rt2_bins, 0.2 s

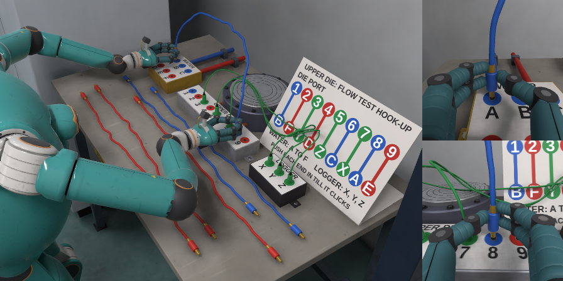R 641 -105 956, 100 3 -5, 3 -100 2, 8, tips 0 -13 144, 12 12 146, -12 14 146. L 695 389 955, 100 0 -6, 0 -100 -7, 9, tips 0 12 143, 12 -13 145, -12 -14 146. Base. Camera -18 -1030 1830, 40 65 -64, 85 -53 0

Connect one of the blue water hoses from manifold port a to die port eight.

0 128 128 123 128 127 128 255 128 128 128 128 128 128 128 128 128 128 128 123 128 128 128 255 128 128 128 128 128 128 128 128 128 128 128 128
